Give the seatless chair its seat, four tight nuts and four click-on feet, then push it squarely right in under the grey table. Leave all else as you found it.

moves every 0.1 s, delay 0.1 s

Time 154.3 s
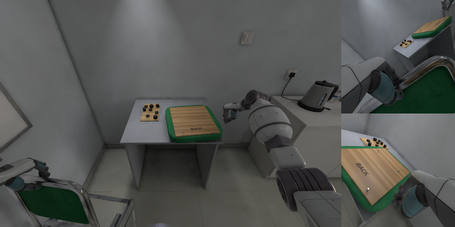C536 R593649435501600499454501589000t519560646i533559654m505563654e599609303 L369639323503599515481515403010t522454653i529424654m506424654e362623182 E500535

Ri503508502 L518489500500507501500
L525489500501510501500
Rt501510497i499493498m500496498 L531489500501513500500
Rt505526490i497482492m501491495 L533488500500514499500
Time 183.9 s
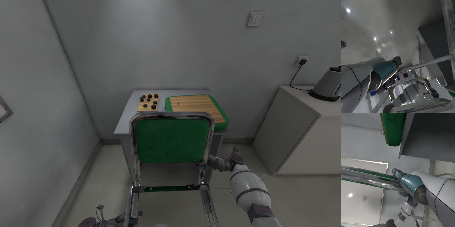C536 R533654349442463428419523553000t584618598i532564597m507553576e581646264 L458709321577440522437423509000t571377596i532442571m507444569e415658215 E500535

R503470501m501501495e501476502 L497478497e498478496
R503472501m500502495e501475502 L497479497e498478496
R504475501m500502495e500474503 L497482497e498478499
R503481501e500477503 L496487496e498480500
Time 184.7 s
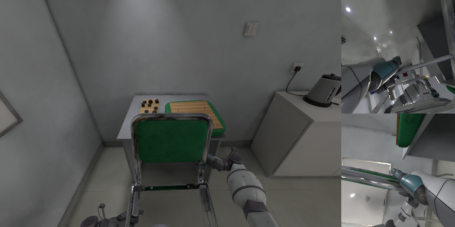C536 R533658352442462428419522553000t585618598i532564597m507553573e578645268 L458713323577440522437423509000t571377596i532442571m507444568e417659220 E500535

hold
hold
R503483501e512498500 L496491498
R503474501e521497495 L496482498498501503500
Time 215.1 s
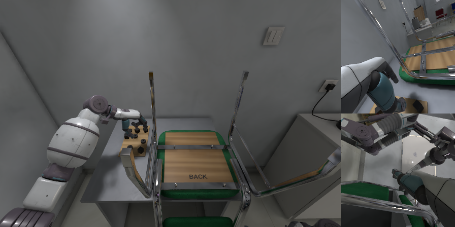C536 R579677303430537561429467438000t583618598i533601630m507605637e602650185 L454633390521598499419516443034t521479653i522405654m508446593e396627279 E500535

L496524523501492514500t500499500i500501500m500500499
L498526517501494510500t500496500i500504500
L499524510500496506500t500503501i500497501m500500502
L500518504t500502500i500498500
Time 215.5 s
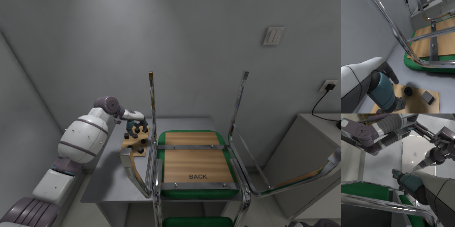C536 R579677303430537561429467438000t583618598i533601630m507605637e602650185 L451644401500600499425500434026t521474653i522410654m508446592e398623284 E500535

L500510501501500501500
hold
hold
hold
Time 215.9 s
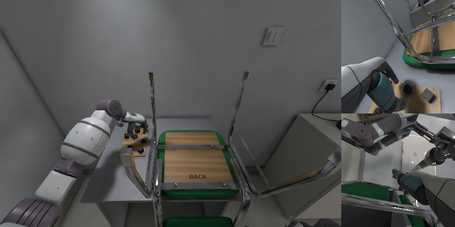C536 R579677303430537561429467438000t583618598i533601630m507605637e602650185 L451647401499600500425499434030t521476653i522407654m509446593e399624284 E500535

hold
Le488491501
Le475482503
Le469475504
Le470474504
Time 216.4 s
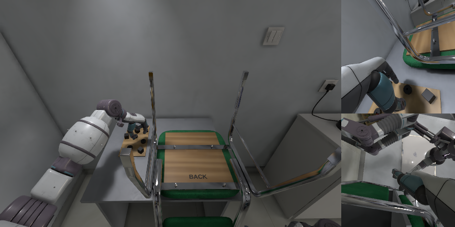C536 R579677303430537561429467438000t583618598i533601630m507605637e602650185 L451647401498600500425499434030t521476653i522407654m509446593e394621285 E500535

Le472472505
Le474472505
Le477471505
Le479470506
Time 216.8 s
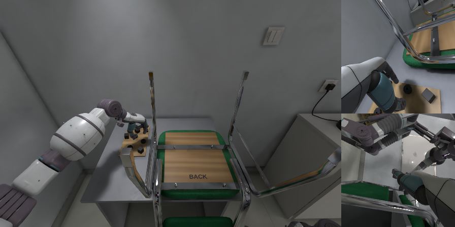C536 R579677303430537561429467438000t583618598i533601630m507605637e602650185 L451647401498600500425499434030t521476653i522407654m509446593e383609287 E500535

Le481470506
L500500500e482470506
Le485470507
Le487470507
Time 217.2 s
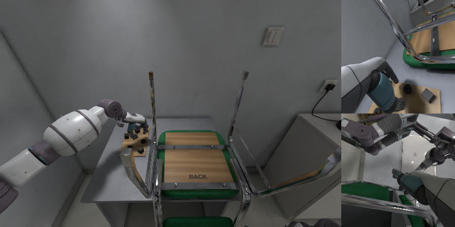C536 R579677303430537561429467438000t583618598i533601630m507605637e602650185 L451647401498600500425499434030t521476653i522407654m509446593e375597289 E500535

Le488470507
Le490470507
Le492470507
Le494470508
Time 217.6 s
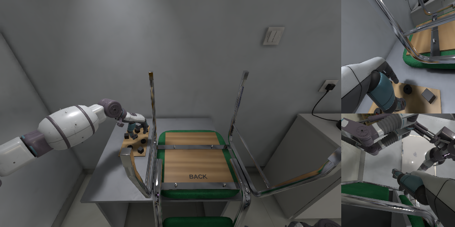C536 R579677303430537561429467438000t583618598i533601630m507605637e602650185 L451647401499600500425499434030t521476653i522407654m509446593e370584292 E500535

Le495471507
L499500500
L499499501500500500500e499490503
L500501500
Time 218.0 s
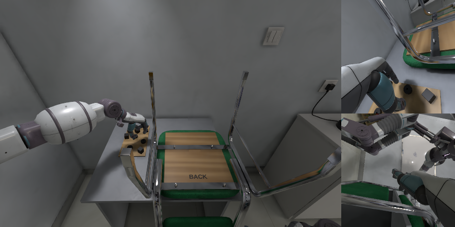C536 R579677303430537561429467438000t583618598i533601630m507605637e602650185 L451648401499600500425499434030t521476653i522407654m509446593e368574294 E500535

hold
hold
hold
L501501499
L503503499
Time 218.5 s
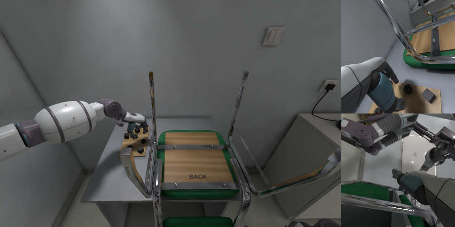C536 R579677303430537561429467438000t583618598i533601630m507605637e602650185 L451647401499600500425499434030t521476653i522407654m509446593e368573295 E500535

L504504499
L505504499
L505504499
L505504499500501499500
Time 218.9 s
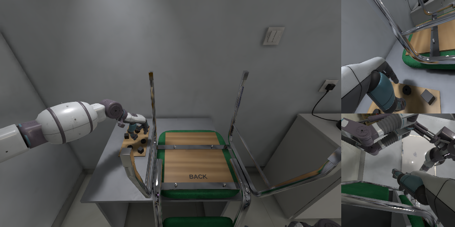C536 R579677303430537561429467438000t583618598i533601630m507605637e602650185 L453648401499600500425499434030t521476653i522407654m509446593e368573295 E500535

L504504499
L504504499
L504504499
L504504499
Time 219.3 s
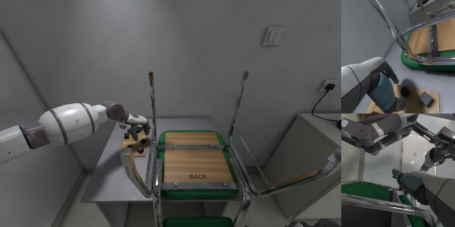C536 R579677303430537561429467438000t583618598i533601630m507605637e602650185 L454650401500600500425500434030t521476653i522407654m509446593e369575296 E500535

L504504499
L503504500
L502505500
L500506500
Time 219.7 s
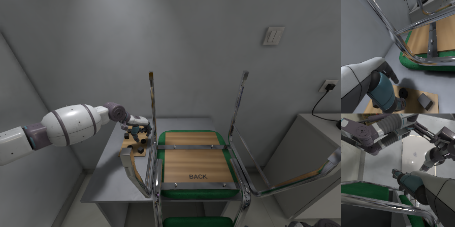C536 R579677303430537561429467438000t583618598i533601630m507605637e602650185 L456652400500600500425500434030t521476653i522407654m509446593e370575296 E500535

L500506500
L500506500
L500506500
L500506500
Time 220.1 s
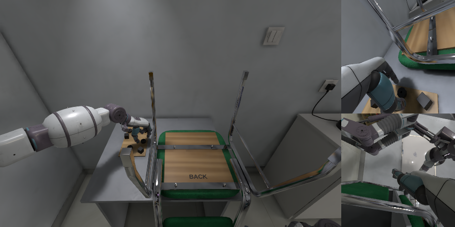C536 R579677303430537561429467438000t583618598i533601630m507605637e602650185 L456654400500600500425500434030t521476653i522407654m509446593e371577296 E500535

L500506500
L500506500
L500506500
L500506500
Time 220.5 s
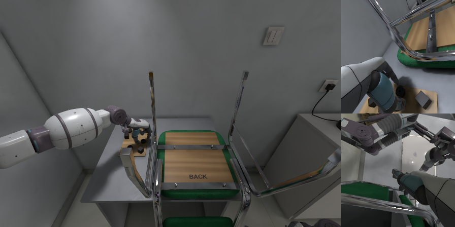C536 R579677303430537561429467438000t583618598i533601630m507605637e602650185 L456657400500600500425500434030t521476653i522407654m509446593e371578296 E500535

L500506500
L500506500
L500500500
hold
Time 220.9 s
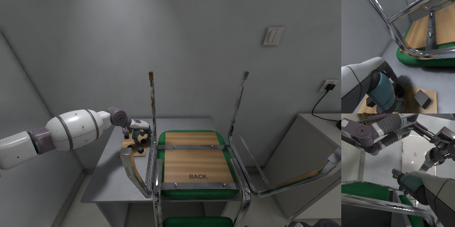C536 R579677303430537561429467438000t583618598i533601630m507605637e602650185 L456659400500600500425500434030t521477653i522407654m509446593e372579296 E500535

hold
hold
hold
hold
L500499500501501499500
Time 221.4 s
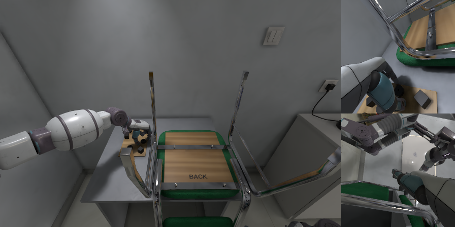C536 R579677303430537561429467438000t583618598i533601630m507605637e602650185 L456659400500600500425500434030t521477653i522407654m509446593e372579296 E500535

Lt500498500
Lt500495500i500504500
Lt500492500i500507500
Lt500490500i501510500
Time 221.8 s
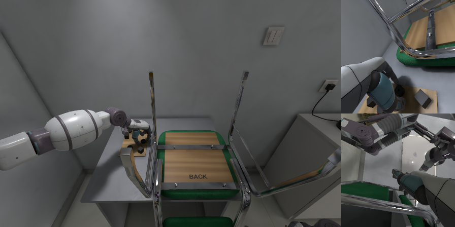C536 R579677303430537561429467438000t583618598i533601630m507605637e602650185 L456658400500600501424501435026t522473653i522409654m509446593e371579295 E500535

Lt500490500i501510500
Lt500491500i501510500
Lt500501500i499500500
Lt501495498i501506498m500500497
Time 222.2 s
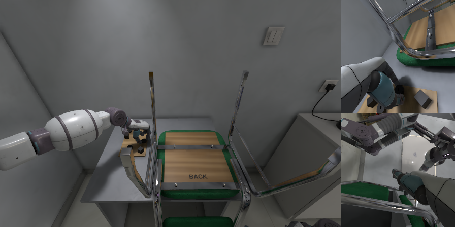C536 R579677303430537561429467438000t583618598i533601630m507605637e602650185 L456658400500600501424501435013t521465654i523418655m509446593e371579295 E500535

Lt502487496i502512496m500501496
Lt502485496i502514496
Lt502484496i502515496m500500496
Lm500500496
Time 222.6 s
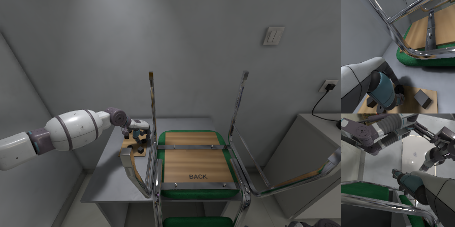C536 R579677303430537561429467438000t583618598i533601630m507605637e602650185 L456658400500600501424501435011t521464653i523419654m509447589e371579295 E500535

Lt502484496m500500496
Lm500500496
hold
L500498500m500500496
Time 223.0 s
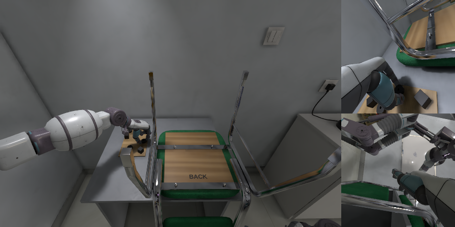C536 R579677303430537561429467438000t583618598i533601630m507605637e602650185 L456658400500600501424501435011t521464653i523419654m509446584e371579295 E500535

L500492500
L499484499m500499497
L498471496500499500500
L497459492500496500500
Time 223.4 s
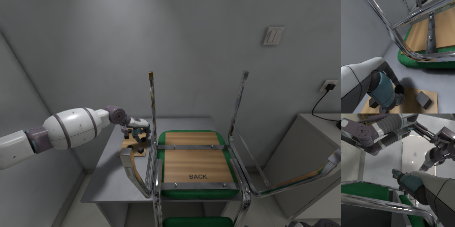C536 R579677303430537561429467438000t583618598i533601630m507605637e602650185 L456654400500600501424501435011t521464653i523419654m509446580e370578295 E500535

L495451486500493500500m500499499e480476490
L494451481499491500500e478473487
L492450479499490500500e478473486
L492450478499490500500
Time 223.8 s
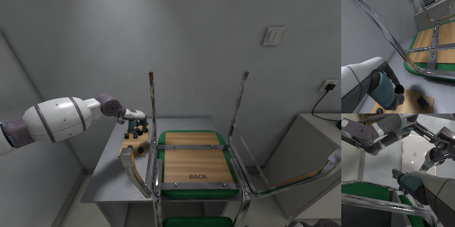C536 R579677303430537561429467438000t583618598i533601630m507605637e602650185 L454634394500600501431501427012t521464653i523419654m509444579e363569291 E500535

L494453476499490500500
L499456475500490500500
L510465473499491500500
L521474471499493500500
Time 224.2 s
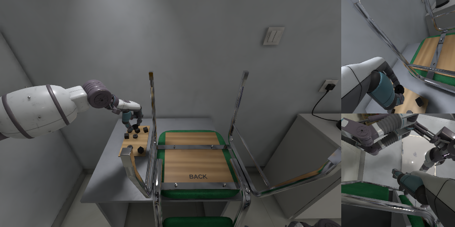C536 R579677303430537561429467438000t583618598i533601630m507605637e602650185 L453615384500600501443501418012t521464653i523419654m509444579e355561285 E500535

L533482468499495500500e503492505
L539488466499495500500e509494511
L542490466499495500500e513499515
L542491467500495500500e515501517
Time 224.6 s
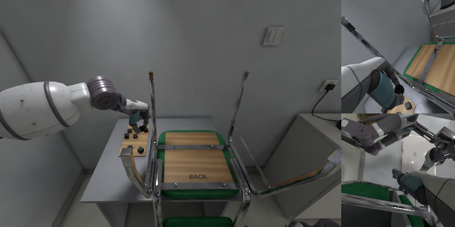C536 R579677303430537561429467438000t583618598i533601630m507605637e602650185 L464609372500600501449501414012t521464653i523419654m509444579e355558285 E500535

L540496474500494500500e519503520
L538504483500492501500e524506524
L534518499499488501500e530512527
L530528513499485500500e534518527
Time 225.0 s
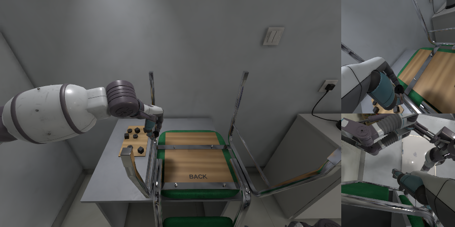C536 R579677303430537561429467438000t583618598i533601630m507605637e602650186 L483608361500600501460501408012t521464653i523419654m509444579e363559294 E500535

L528533525500484500500e537521527
L527534530500485500500e539521525
L524533529500489500500e536519521
L520530525501492500500
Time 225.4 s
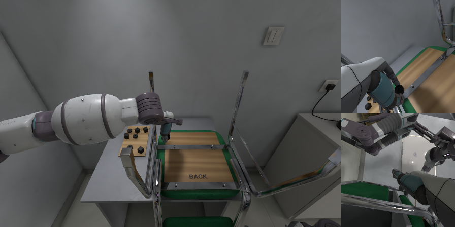C536 R579677303430537561429467438000t583618598i533601630m507605637e602650185 L494621371500600500481500402012t521464653i523419654m509444579e378567305 E500535

L513525516
L506516509501498500500
L501509504
hold
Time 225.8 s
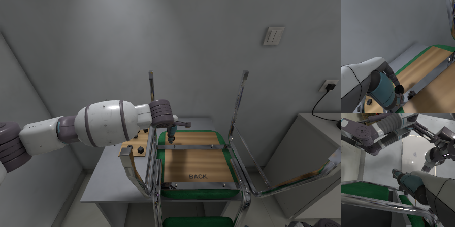C536 R579677303430537561429467438000t583618598i533601630m507605637e602650185 L499630377500600500487500401012t521464653i523419654m509444579e387572309 E500535

L500500500501500500500
hold
Lt504484496
L500501500
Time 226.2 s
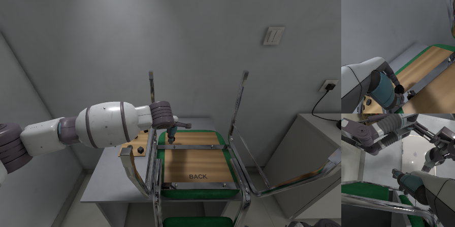C536 R579677303430537561429467438000t583618598i533601630m507605637e602650185 L499630377500600501487501401012t521464653i523419654m509444579e387573309 E500535

L504506500
L507512500
L508516499
L507516499e507505502
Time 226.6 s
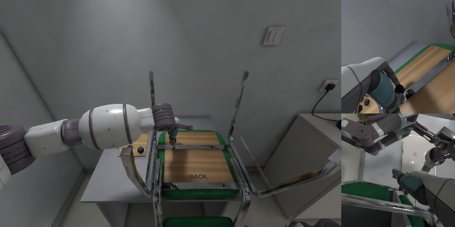C536 R579677303430537561429467438000t583618598i533601630m507605637e602650185 L501632377500600501486501401012t523464653i523419654m509444579e389575310 E500535

L504510499e505502501
L502503500
hold
hold
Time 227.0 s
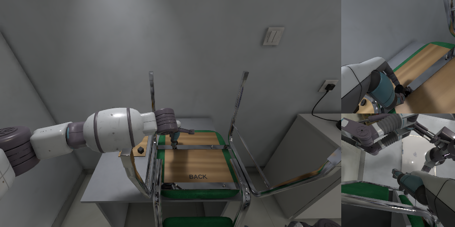C536 R579677303430537561429467438000t583618598i533601630m507605637e602650185 L503637377500600501487501401012t523464653i523419654m509444579e390577310 E500535

hold
L500502500
L500504500
L500506500t501484495
L500505500
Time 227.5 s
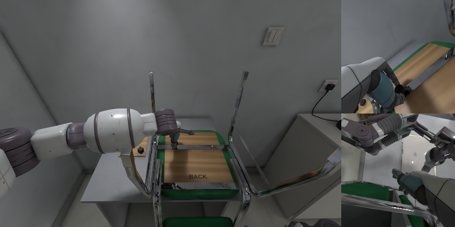C536 R579677303430537561429467438000t583618598i533601630m507605637e602650185 L503638377500600501487501401012t523464653i523419654m509444579e390577310 E500535

L500505500
L499506500
L500500500
hold
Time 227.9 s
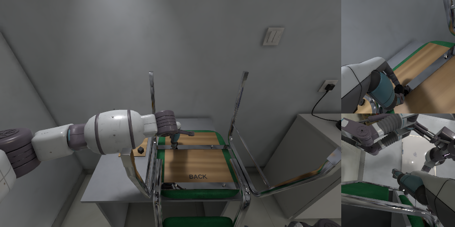C536 R579677303430537561429467438000t583618598i533601630m507605637e602650186 L503639377500600501486501401012t522464652i523419654m509444579e391578310 E500535

L500501501
hold
hold
hold
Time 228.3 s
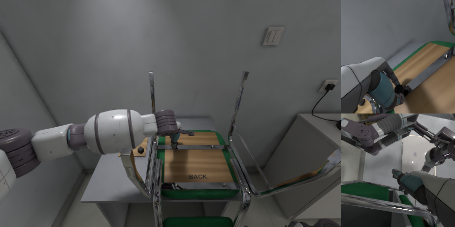C536 R579677303430537561429467438000t583618598i533601630m507605637e602650185 L503639377500600501486501401012t522464652i523419654m509444579e391578310 E500535

L496492501
L493483501
L491477501499499500500
L491479500
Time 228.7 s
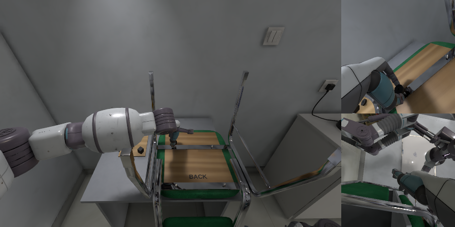C536 R579677303430537561429467438000t583618598i533601630m507605637e602650185 L501636377500600501487501401012t522464652i523419654m509444579e389577309 E500535

L494487501
hold
L500500500
hold
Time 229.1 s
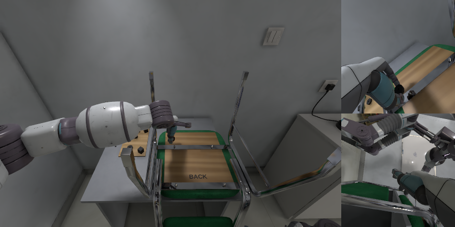C536 R579677303430537561429467438000t583618598i533601630m507605637e602650185 L499630378500600500487500401012t522464652i523419654m509444579e387574309 E500535

L500501500
L504507500e503500502
L508513499
L509517499
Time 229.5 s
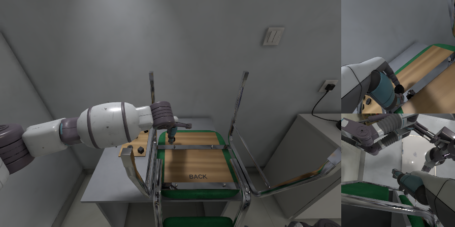C536 R579677303430537561429467438000t583618598i533601630m507605637e602650185 L500632378500600500487500401012t522464652i523419654m509444579e388574309 E500535

L507517499
L504511499
hold
hold
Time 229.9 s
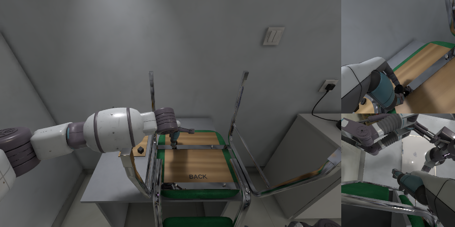C536 R579677303430537561429467438000t583618598i533601630m507605637e602650185 L502637377500600500487500401012t522464652i523419654m509444579e390577310 E500535

hold
L500501500
L500503500
L500505500t503485496
L500505500
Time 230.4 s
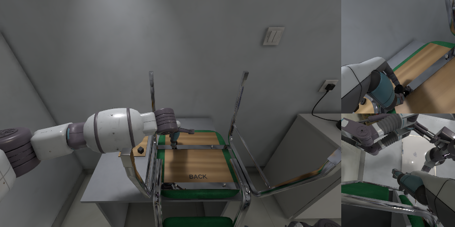C536 R579677303430537561429467438000t583618598i533601630m507605637e602650185 L502638377500600500487500401012t522464652i523419654m509444579e390578310 E500535

L500505500
L500505500
L500506499
L500506499
